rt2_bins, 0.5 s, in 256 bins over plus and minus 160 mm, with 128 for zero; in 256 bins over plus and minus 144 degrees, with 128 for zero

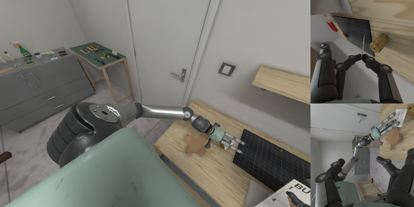R 396 -190 400, 32 91 -28, 10 -32 -94, 80, tips 0 -54 145, 23 102 129, 0 43 146, -23 102 129. L 587 -33 159, 49 -67 -56, 26 72 -64, 0, tips 0 7 144, 23 -85 143, 0 -7 146, -23 -77 145. Base. Head 48 47. Camera 107 58 754, 46 51 -73, 74 -67 0

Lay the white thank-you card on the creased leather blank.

0 125 158 95 148 162 127 165 128 137 128 128 128 128 128 114 128 128 128 128 97 176 120 126 130 132 255 128 128 128 128 128 128 128 128 128 128 128 128 128 128 128 128 128
